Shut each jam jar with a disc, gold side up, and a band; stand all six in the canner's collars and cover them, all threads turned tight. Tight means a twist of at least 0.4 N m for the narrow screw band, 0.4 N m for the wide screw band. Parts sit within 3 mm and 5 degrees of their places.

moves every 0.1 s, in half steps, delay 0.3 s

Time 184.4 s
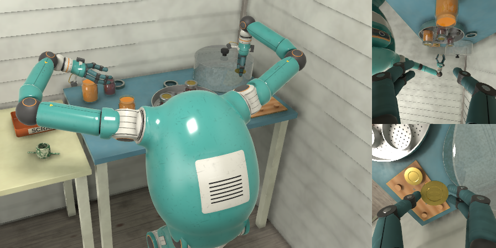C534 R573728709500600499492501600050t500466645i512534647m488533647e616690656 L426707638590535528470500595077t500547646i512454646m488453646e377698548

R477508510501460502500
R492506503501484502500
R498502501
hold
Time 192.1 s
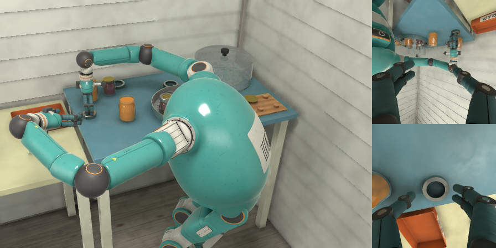C534 R402761655500600500521500402073t500454645i512545647m488545647e465709694 L404707559535535587407500537077t500547646i512454646m488453646e443698464

R500510500
R500506500
hold
hold
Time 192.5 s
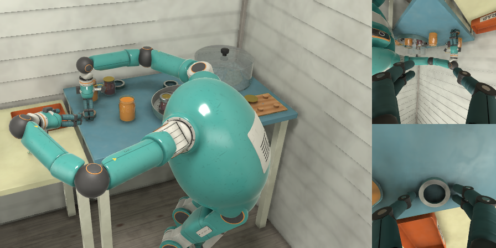C534 R402765655500600500521500402073t500454645i512545647m488545647e465711694 L404707559535535587407500537077t500547646i512454646m488453646e443698464

hold
Rt500509500i500492499m500492500
Rt500513500i500489499m500488500
Rt500512500i500488500m500488500
Rt500502500i500498500m500498500
Rt500506499i500496500m500497499
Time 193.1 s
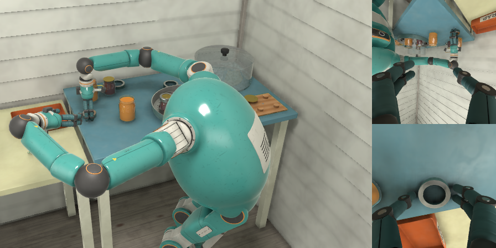C534 R402766655500600500521500402066t500459645i512541647m488541647e465711694 L404707559535535587407500537077t500547646i512454646m488453646e443698464

Rt500512498i500492499m500493499
Rt500513498i500490499m500491499
Rt500514497i500488498m500489498
Rm500488498
